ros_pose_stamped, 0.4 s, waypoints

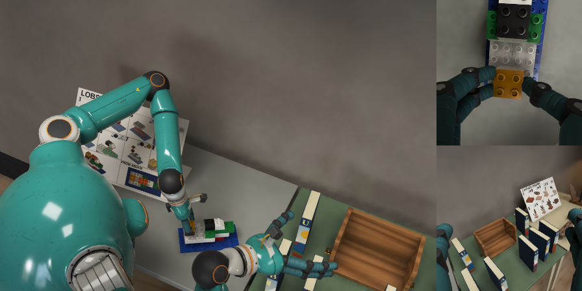R 426 -381 535, 98 7 -21, 6 -100 -4, 126, tips 0 -75 146, 12 74 147, -12 74 147. L 363 84 83, 27 1 -96, -25 -96 -8, 25, tips 0 20 144, 12 -21 146, -12 -22 146. Base. Camera -77 -911 1439, 34 65 -68, 91 -41 6
right_pose: {position: {x: 0.4265, y: -0.3812, z: 0.5354}, orientation: {x: -0.778, y: -0.010, z: -0.627, w: 0.035}}
right_gripper: {position: 0.1261}
right_thumb: {thumb_x: 0.0000, thumb_y: -0.0749, thumb_z: 0.1456}
right_index: {index_x: 0.0115, index_y: 0.0736, index_z: 0.1467}
right_middle: {middle_x: -0.0115, middle_y: 0.0736, middle_z: 0.1467}
left_pose: {position: {x: 0.3631, y: 0.0840, z: 0.0826}, orientation: {x: -0.982, y: 0.132, z: -0.134, w: 0.025}}
left_gripper: {position: 0.0247}
left_thumb: {thumb_x: 0.0000, thumb_y: 0.0202, thumb_z: 0.1436}
left_index: {index_x: 0.0115, index_y: -0.0214, index_z: 0.1462}
left_middle: {middle_x: -0.0115, middle_y: -0.0218, middle_z: 0.1458}
base: {forward: 0.0000, left: 0.0000, turn_left: 0.000}

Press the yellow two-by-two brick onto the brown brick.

right_pose: {position: {x: 0.4275, y: -0.3811, z: 0.5358}, orientation: {x: -0.778, y: -0.010, z: -0.627, w: 0.035}}
left_pose: {position: {x: 0.3625, y: 0.0849, z: 0.0836}, orientation: {x: -0.982, y: 0.132, z: -0.134, w: 0.025}}
left_gripper: {position: 0.0124}
left_thumb: {thumb_x: 0.0000, thumb_y: 0.0214, thumb_z: 0.1437}
left_index: {index_x: 0.0115, index_y: -0.0223, index_z: 0.1463}
left_middle: {middle_x: -0.0115, middle_y: -0.0228, middle_z: 0.1460}
base: {forward: 0.0002, left: -0.0001, turn_left: 0.000}
